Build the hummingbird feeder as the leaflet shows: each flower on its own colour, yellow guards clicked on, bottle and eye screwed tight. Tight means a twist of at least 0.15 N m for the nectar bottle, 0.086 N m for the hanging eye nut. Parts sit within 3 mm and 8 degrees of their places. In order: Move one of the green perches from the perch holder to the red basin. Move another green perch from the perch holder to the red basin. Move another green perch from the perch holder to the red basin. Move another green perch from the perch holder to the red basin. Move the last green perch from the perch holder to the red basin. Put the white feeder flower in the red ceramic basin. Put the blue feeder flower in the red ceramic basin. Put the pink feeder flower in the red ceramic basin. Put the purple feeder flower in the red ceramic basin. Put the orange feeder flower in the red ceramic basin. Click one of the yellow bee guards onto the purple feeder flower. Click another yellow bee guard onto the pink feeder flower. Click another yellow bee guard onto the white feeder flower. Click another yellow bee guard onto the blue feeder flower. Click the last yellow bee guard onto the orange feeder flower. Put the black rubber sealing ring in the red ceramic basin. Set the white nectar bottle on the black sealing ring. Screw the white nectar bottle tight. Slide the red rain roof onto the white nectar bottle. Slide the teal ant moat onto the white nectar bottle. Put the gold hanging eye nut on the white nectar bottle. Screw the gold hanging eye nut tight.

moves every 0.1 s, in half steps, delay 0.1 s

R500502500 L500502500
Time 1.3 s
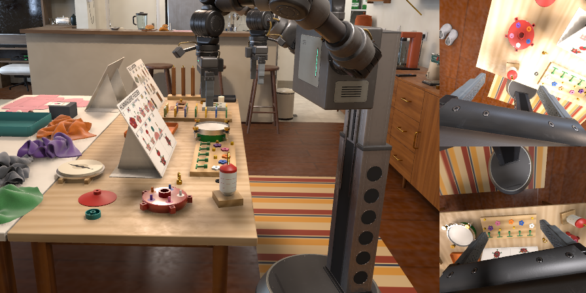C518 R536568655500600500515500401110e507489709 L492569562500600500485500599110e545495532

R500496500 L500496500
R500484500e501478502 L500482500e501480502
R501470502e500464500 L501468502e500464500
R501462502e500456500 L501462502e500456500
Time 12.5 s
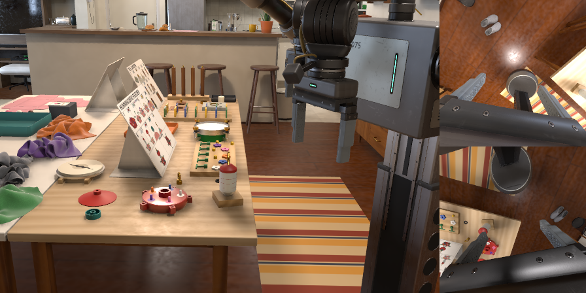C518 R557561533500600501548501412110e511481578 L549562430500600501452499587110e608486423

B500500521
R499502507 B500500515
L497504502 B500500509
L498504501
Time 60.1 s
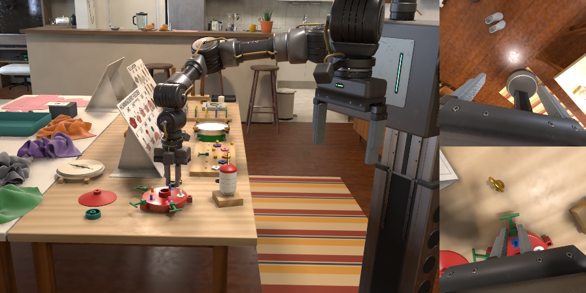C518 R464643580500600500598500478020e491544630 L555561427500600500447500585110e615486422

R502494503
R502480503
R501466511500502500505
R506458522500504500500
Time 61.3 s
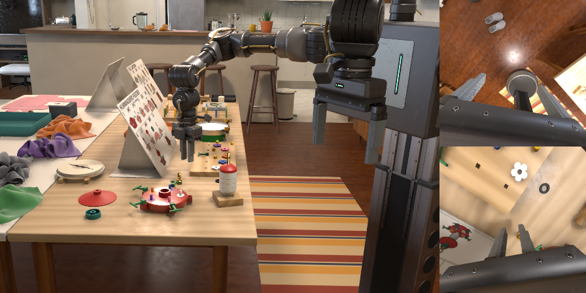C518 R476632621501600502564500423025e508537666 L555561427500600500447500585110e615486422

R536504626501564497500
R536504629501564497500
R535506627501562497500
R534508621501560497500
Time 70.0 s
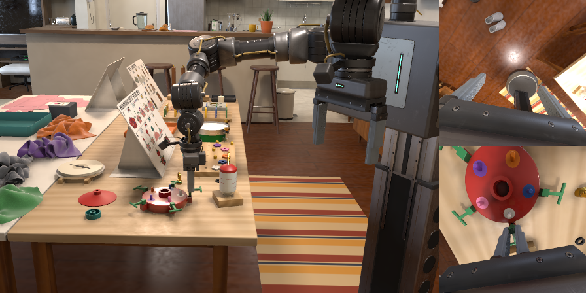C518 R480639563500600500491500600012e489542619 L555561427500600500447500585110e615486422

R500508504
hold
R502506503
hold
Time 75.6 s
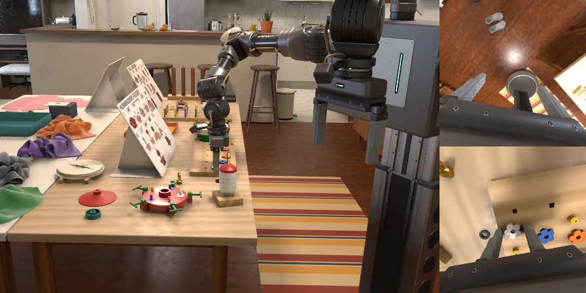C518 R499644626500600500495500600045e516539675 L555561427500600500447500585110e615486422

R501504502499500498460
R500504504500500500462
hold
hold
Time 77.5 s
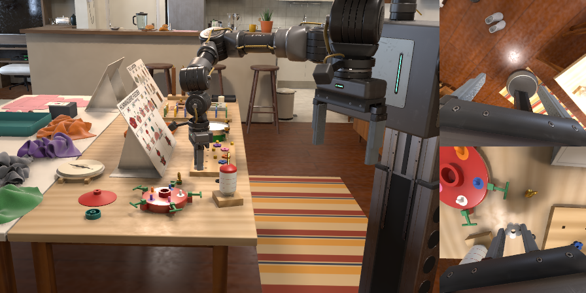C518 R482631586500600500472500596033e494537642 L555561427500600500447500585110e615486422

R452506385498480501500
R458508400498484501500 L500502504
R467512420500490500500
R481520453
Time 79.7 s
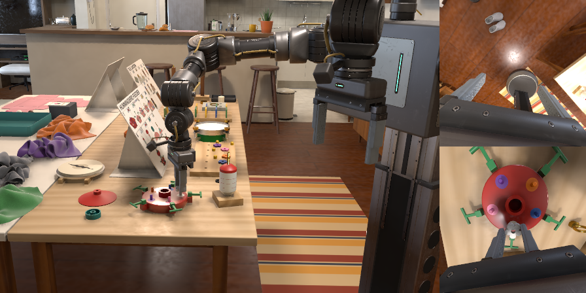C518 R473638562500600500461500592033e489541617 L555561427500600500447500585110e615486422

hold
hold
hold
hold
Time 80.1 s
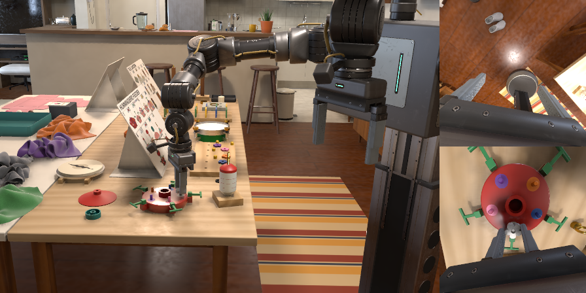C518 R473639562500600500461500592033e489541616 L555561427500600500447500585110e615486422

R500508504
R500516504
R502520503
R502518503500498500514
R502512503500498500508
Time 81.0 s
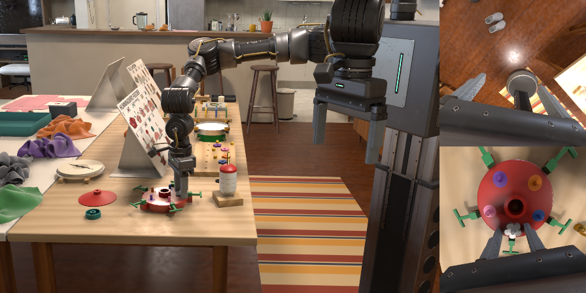C518 R473642562500600500460500592047e489543616 L555561427500600500447500585110e615486422

R500472504
R508462518
R514460538498498501505
R527470569500496500500
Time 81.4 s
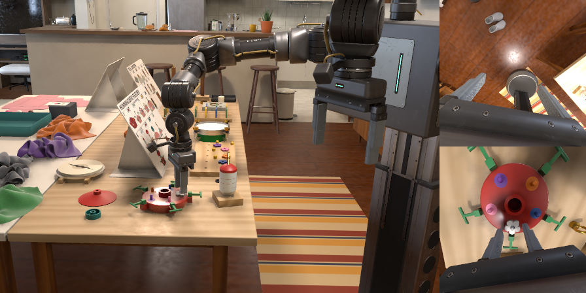C518 R474636564500600500460500592041e489539621 L555561427500600500447500585110e615486422

R538486596500492500500
R545496617500490500500e520486585
R548500622499490498500e528488590
R547502620499490498500e534486589
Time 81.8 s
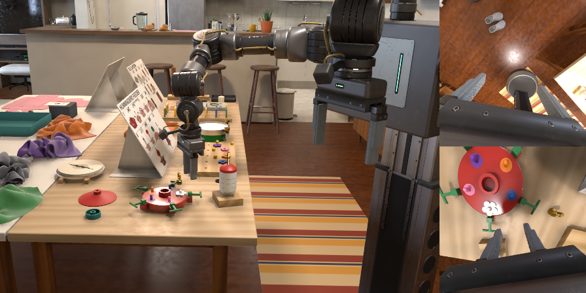C518 R481633583499600500455500589046e494536642 L555561427500600500447500585110e615486422

R548502622500490500500
R548504622500490500500
R549504624500488500500
R547504620499488498500
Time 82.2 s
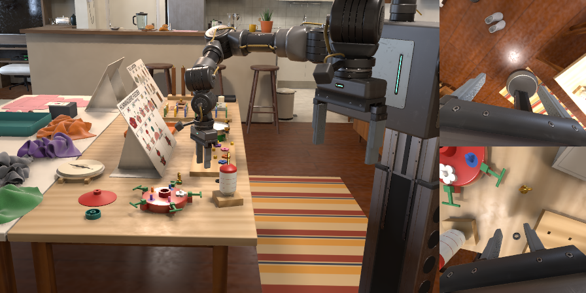C518 R491632607499600500449500586046e508536666 L555561427500600500447500585110e615486422

R547504620502490499500
R547506616502490499500
R546510610500492500500
R537516594499494498500
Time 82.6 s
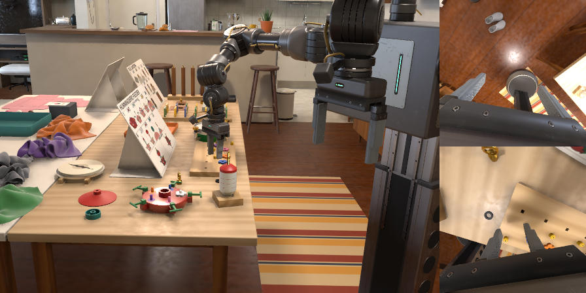C518 R501633631500600500442500581046e527535684 L555561427500600500447500585110e615486422

R528522574
R516528544500498500500
R505530518
R499522503
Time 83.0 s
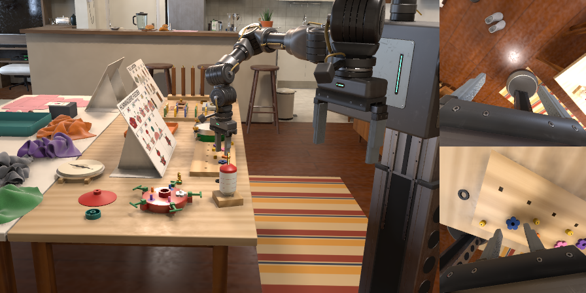C518 R506637644500600500440500580046e534535689 L555561428500600500447500585110e615486422

R500514500
hold
R502506503
hold
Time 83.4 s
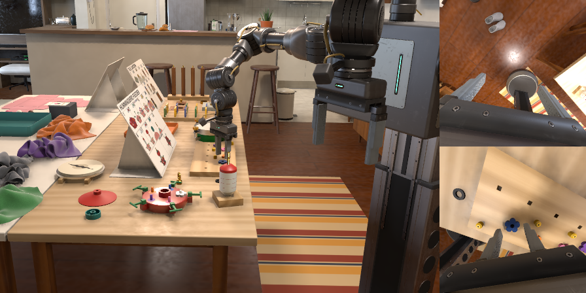C518 R506639643500600500440500580046e533535689 L555561427500600500447500585110e615486422

hold
hold
hold
hold
hold
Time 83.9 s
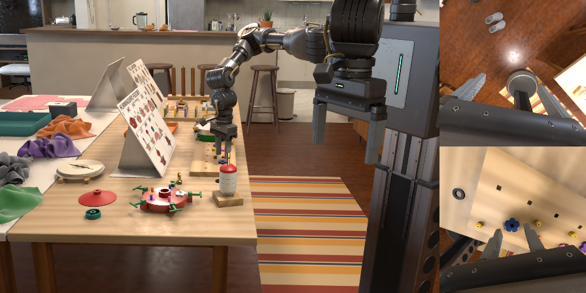C518 R506639643500600500440500580046e533535689 L555561427500600500447500585110e615486422

R499506503
hold
hold
hold
R498516501
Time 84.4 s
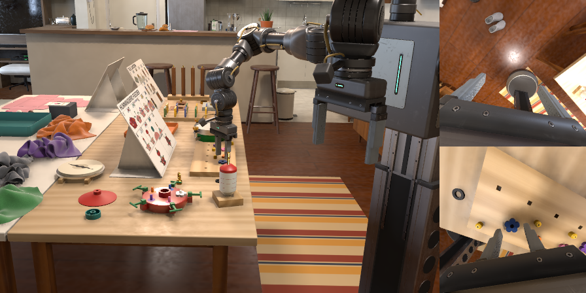C518 R505639643500600500440500580046e533535689 L555561427500600500447500585110e615486422

R497526499
R498532501
R499528503
R499518503
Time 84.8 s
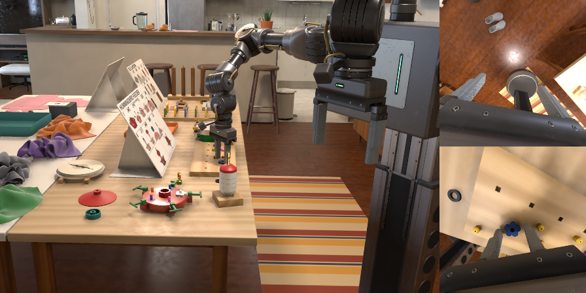C518 R505644643500600500440500580046e530536687 L555561427500600500447500585110e615486422

hold
hold
R502504503500500500460
R500506504499500498460
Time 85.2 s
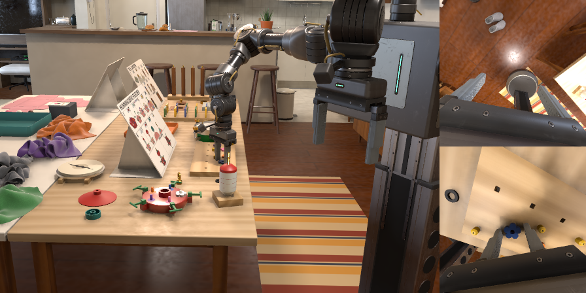C518 R505644643500600500440500580046e530536686 L555561427500600500447500585110e615486422

R500506504499500498460
R499504503500500500490
R501504502500500500490
R501504502500500500490
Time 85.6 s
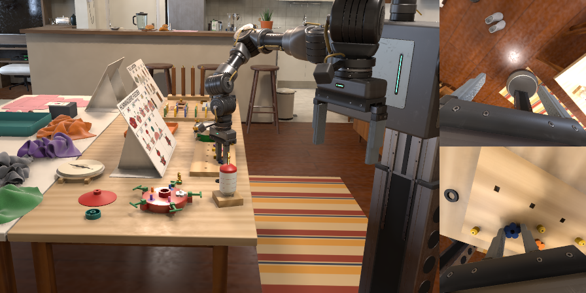C518 R505644643500600500440500580033e530536686 L555561427500600500447500585110e615486422

hold
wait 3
R499488503
R497470499
R488452484500496500500
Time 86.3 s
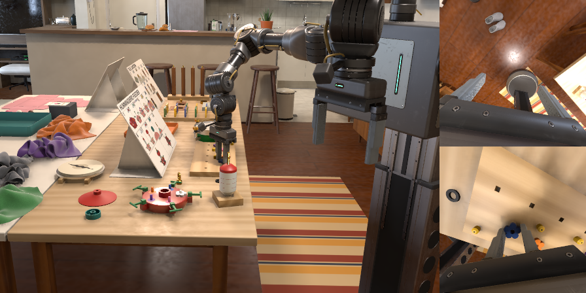C518 R505641643500600500440500580033e531536687 L555561427500600500447500585110e615486422

R477446463499492498500
R456456430499488498500
R441474407500484500500e394496417
R432490391502480499500e378490392
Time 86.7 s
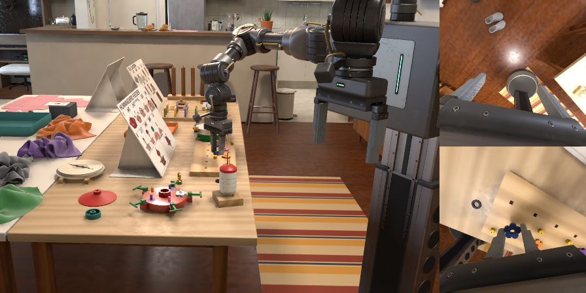C518 R497632630500600500434500575033e522535681 L555561427500600500447500585110e615486422

R426496385500480500500
R431502385500480500500
R431502385498480501500
R432504387498480501500
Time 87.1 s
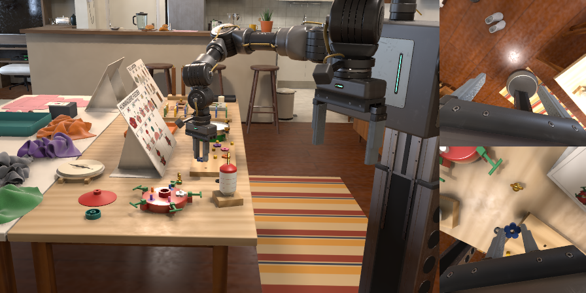C518 R483631606500600500424500565033e503535659 L555561427500600500447500585110e615486422

R430504388498482501500
R430504388500482500500
R436504394500482500500e450496358
R447508410500486500500e464496371
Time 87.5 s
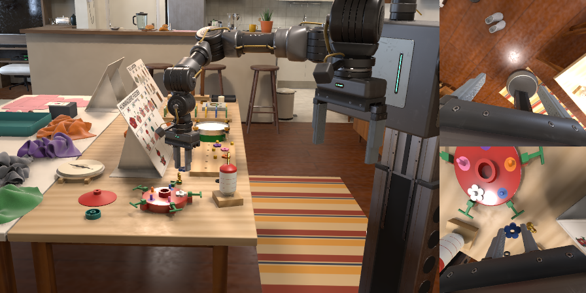C518 R469632583501600500416501554033e492535635 L555561427500600500447500585110e615486422

R456510430499492503500
R473520460
R489528485
R497522499
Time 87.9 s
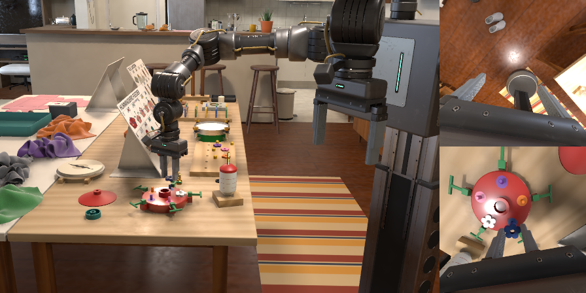C518 R463635573500600501414500551033e489537623 L555561427500600500447500585110e615486422

R499512503
hold
hold
hold
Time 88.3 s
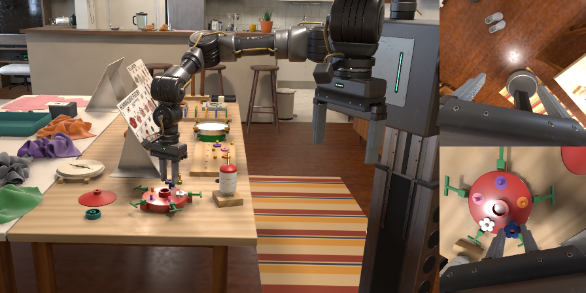C518 R463636573500600500414500551033e489538623 L555561427500600500447500585110e615486422

hold
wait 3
R502500503
hold
hold
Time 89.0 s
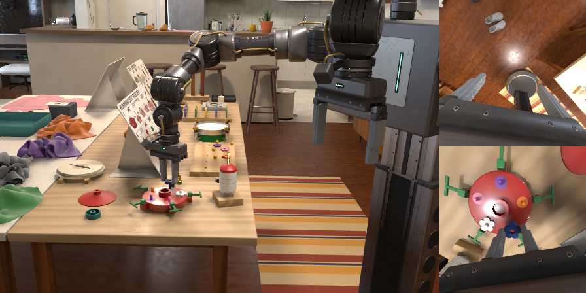C518 R463636573500600500414500552033e489538623 L555561427500600500447500585110e615486422

hold
R499506503
R501510502
R501510502
R501510502
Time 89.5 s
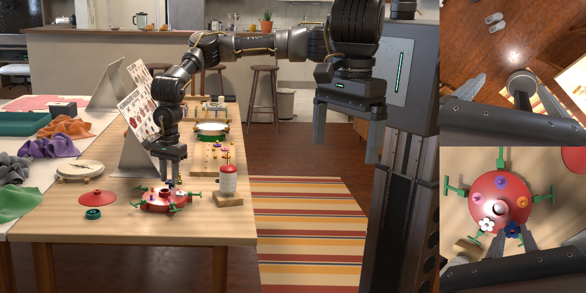C518 R463637573500600500414500552033e489538623 L555561427500600500447500585110e615486422

R499510503
R501512502
hold
hold
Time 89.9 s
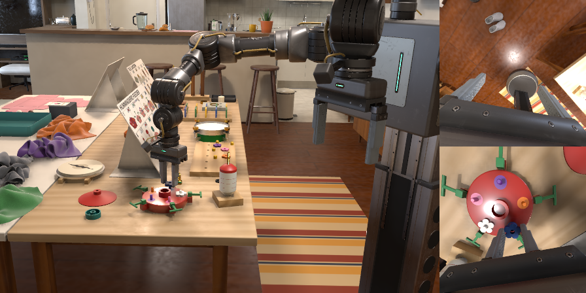C518 R463638573500600500414500552033e489540622 L555561427500600500447500585110e615486422

hold
R500508504
R500516504
R502520503
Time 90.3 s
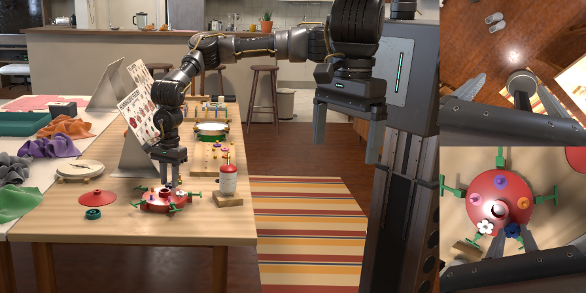C518 R463640573500600500414500552033e489540622 L555561427500600500447500585110e615486422

R502518503499500498514
R500512504499500498508
hold
hold
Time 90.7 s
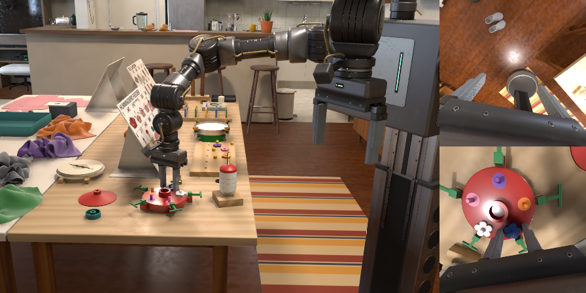C518 R463642573501600500414501552041e489542621 L555561427500600500447500585110e615486422

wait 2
R501498502
R501486502
R503472505500500500505
R507462521
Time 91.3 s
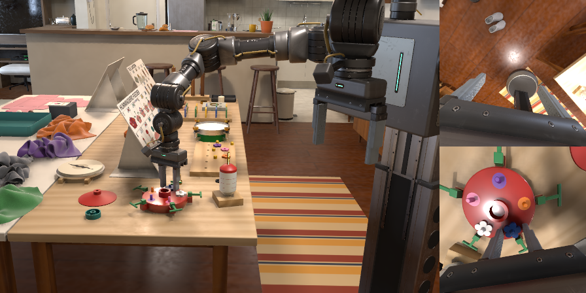C518 R463640573500600500414501552041e489540622 L555561427500600500447500585110e615486422

R516460541500502500500
R528472574500506500500
R541486601500508500500
R548498618500512500500
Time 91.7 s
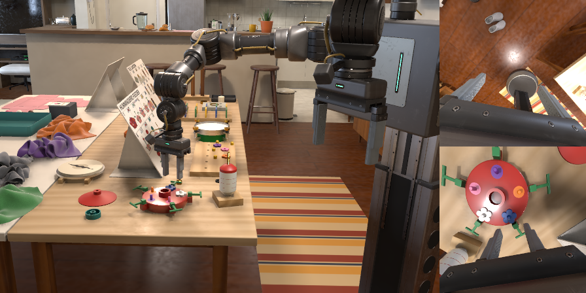C518 R467633583500600500416500554046e493536638 L555561427500600500447500585110e615486422

R550500621500514500500
R551502623500514500500
R550502621499512498500
R552504625501512497500
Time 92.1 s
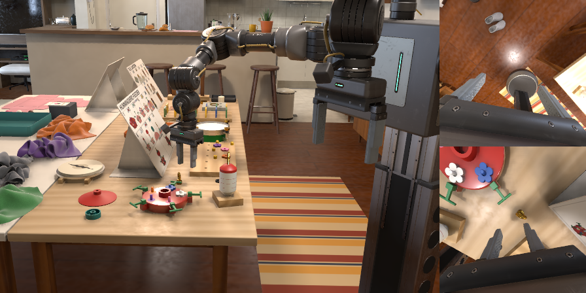C518 R477632607499600500421500561046e504535661 L555561427500600500447500585110e615486422

R551504623500514500500
R551504623500514500500
R551504620499514498500
R551504623499514498500
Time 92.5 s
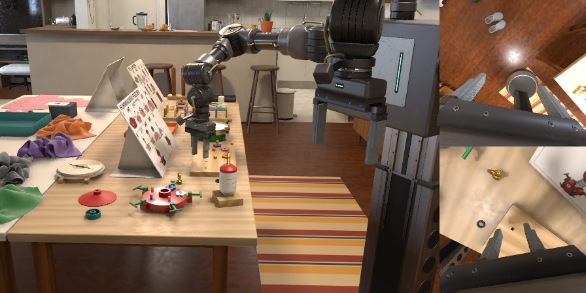C518 R486632628500600500426500568046e517535676 L555561427500600500447500585110e615486422

R551502623500514500500e585498562
R551504623500512500500e590504555
R550504621500512500500e588508547
R548506618500512500500e584502540
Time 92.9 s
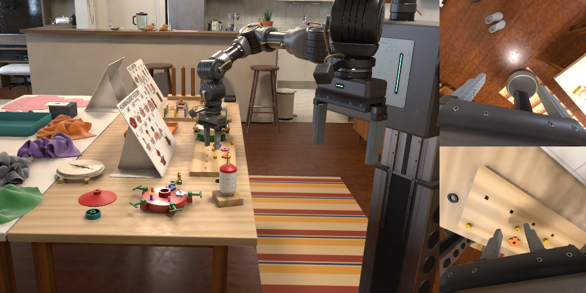C518 R498632656500600500434500575046e542535694 L555561427500600500447500585110e615486422

R546510612500512500500e574500530
R538516593502508499500e552498519
R529522573e534498511
R517528546500502500500e516502505
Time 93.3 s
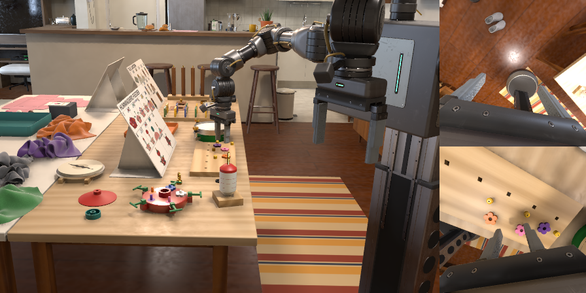C518 R506634677500600500439500579046e555535699 L555561427500600500447500585110e615486422

R507530521
R500524504
R499516503
hold
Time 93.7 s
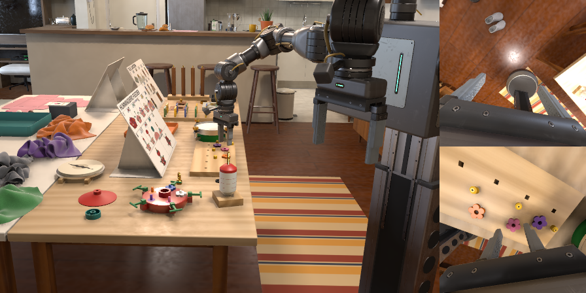C518 R508638681500600500439500580046e556535699 L555561427500600500447500585110e615486422

hold
hold
hold
R498506501
R498508501
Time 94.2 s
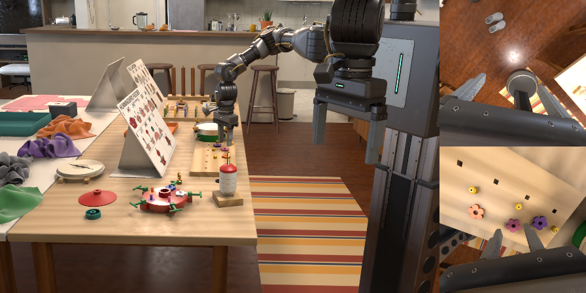C518 R508638681500600500440500580046e556535699 L555561427500600500447500585110e615486422

hold
hold
hold
R499518503
R499530503
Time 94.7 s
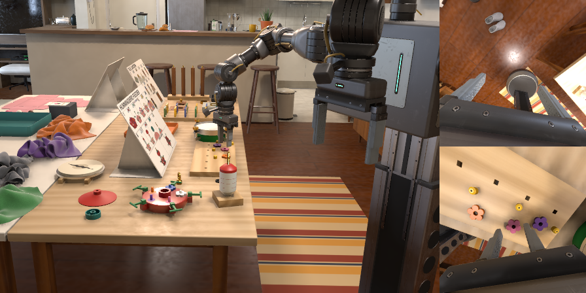C518 R508639681500600500440500580046e555535698 L555561427500600500447500585110e615486422

R500534504
R500528504
R499520503
hold
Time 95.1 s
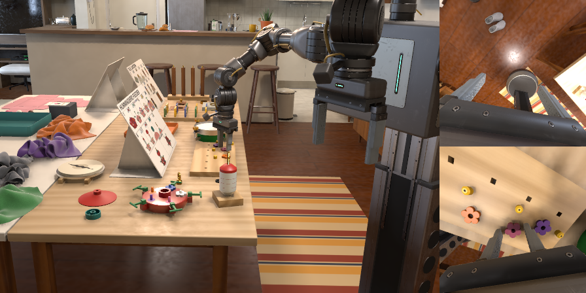C518 R508644681500600500439500580046e552536697 L555561427500600500447500585110e615486422

hold
R501504502499502498460
R499504503499502498460
R499506503500500500460
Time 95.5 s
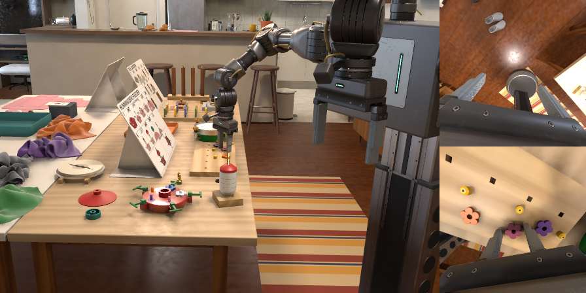C518 R508644681500600500440500580037e551536697 L555561427500600500447500585110e615486422

R499506503500500500463
hold
hold
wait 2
R499488503
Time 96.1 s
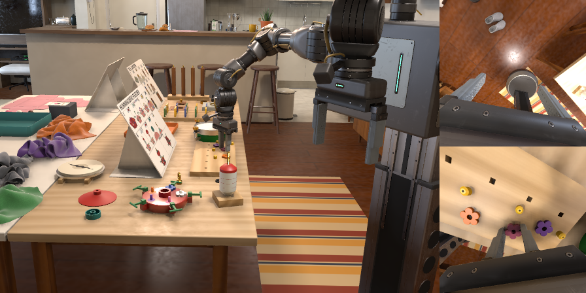C518 R508644681500600500440500580033e551536697 L555561427500600500447500585110e615486422

R499470498
R494454481500506500500
R485448458500514500500e497498499
R473458423500526500500e466502489
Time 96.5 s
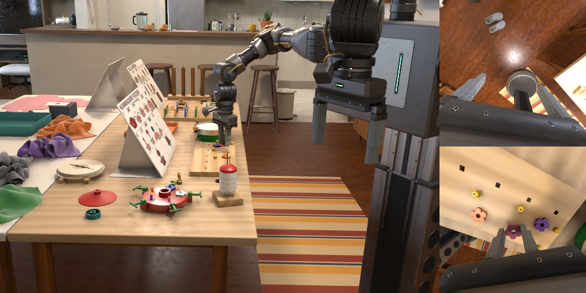C518 R506635676500600500444500583033e554535698 L555561427500600500447500585110e615486422

R463474397499536498500e427506472
R458490379499540498500
R455498374500544500500
R458504372500546500500
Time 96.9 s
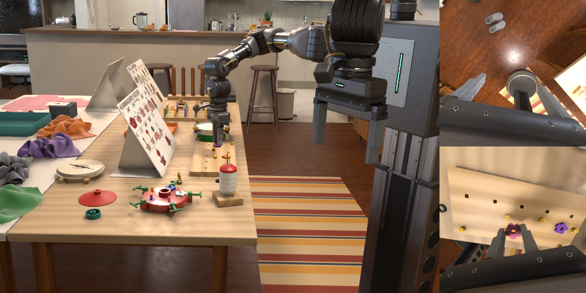C518 R499631656500600500464500593033e544535694 L555561427500600500447500585110e615486422

R460504371497546499500
R459504369497546499500
R459504374499544498500
R456502373500546500500
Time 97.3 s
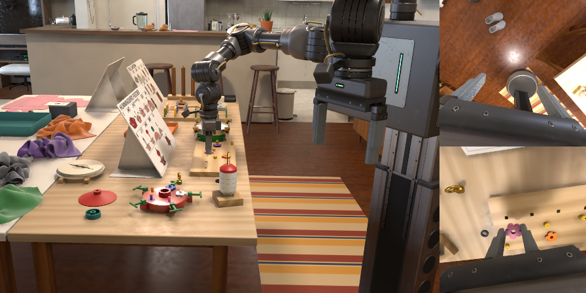C518 R490631627501600500499500600033e517534676 L555561427500600500447500585110e615486422

R456502373500546500500e397496377
R459504374498546501500e408496373
R458502372498546501500e417498363
R459502374500546500500e425500358
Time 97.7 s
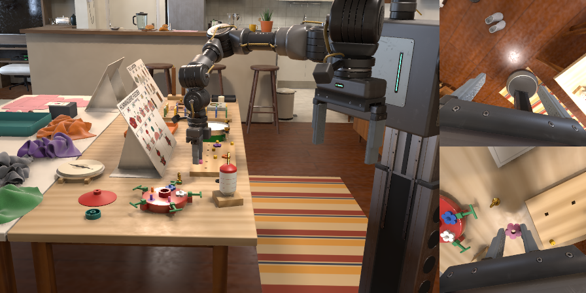C518 R481631600501600500532500595033e500535654 L555561427500600500447500585110e615486422

R457502375500544500500e436502353
R457504375500544500500e449504352
R458500372498544501500
R460504376498544501500
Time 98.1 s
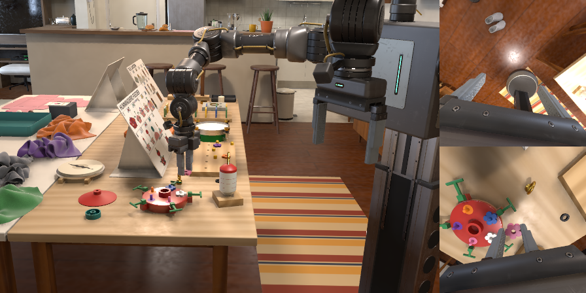C518 R472631574501600500559499580033e490536629 L555561427500600500447500585110e615486422

R462506384498538501500
R468508401500526500500
R473510419498516501500
R485520453
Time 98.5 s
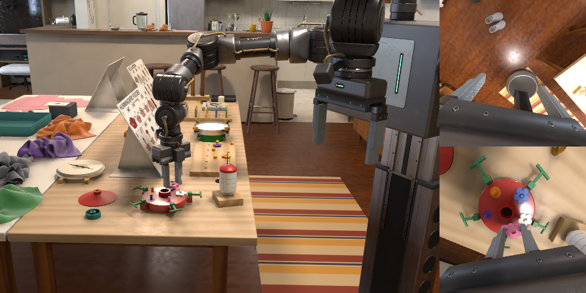C518 R466632554501600500574499567033e488538611 L555561427500600500447500585110e615486422

R493526483499502503500
R498520501
R500512504
hold
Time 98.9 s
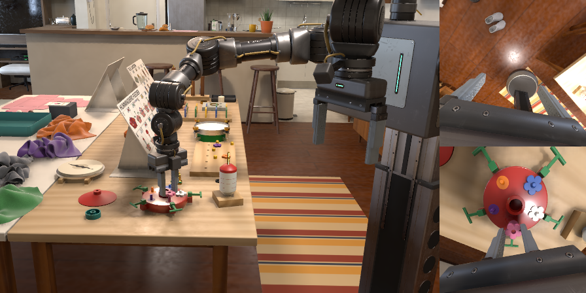C518 R465636550500600499575500566033e488541603 L555561427500600500447500585110e615486422

hold
hold
hold
hold
